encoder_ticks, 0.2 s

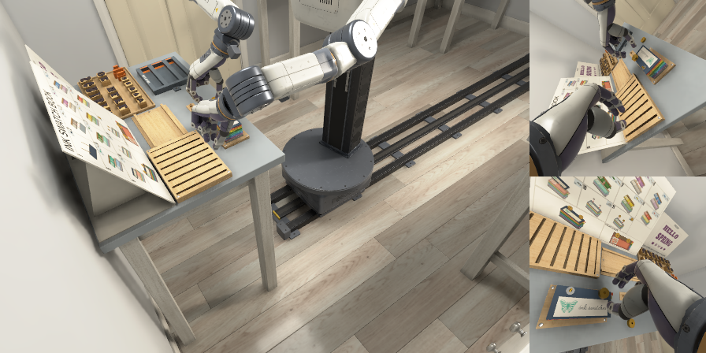R joints 93 12 -99 90 59 -97 113, 593 -26 902, 1 0 -100, 80 -60 1, 35, tips 15 22 125, 24 72 125, 6 72 125, -10 40 66, -21 39 60. L joints 79 15 -36 28 85 -91 -101, 731 168 938, 27 -17 -95, 23 97 -11, 13, tips 15 -33 125, 24 -60 125, 7 -61 126, -10 -40 66, -21 -39 60. Torso joints 622. Base. Camera 1077 716 1467, -46 -51 -72, -69 72 -6
3109,2190,926,3067,2718,941,3338,35,15,22,125,24,72,125,6,72,125,-10,40,66,-21,39,60,2943,2216,1633,2363,3014,1011,895,13,15,-33,125,24,-60,125,7,-61,126,-10,-40,66,-21,-39,60,622,0,0,2048

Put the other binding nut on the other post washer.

3121,2261,911,3161,2688,1030,3235,36,15,22,125,23,72,125,6,72,125,-10,40,66,-21,39,60,2943,2216,1633,2363,3014,1012,894,14,15,-32,125,24,-60,125,7,-61,126,-10,-40,66,-21,-39,60,622,0,0,2048
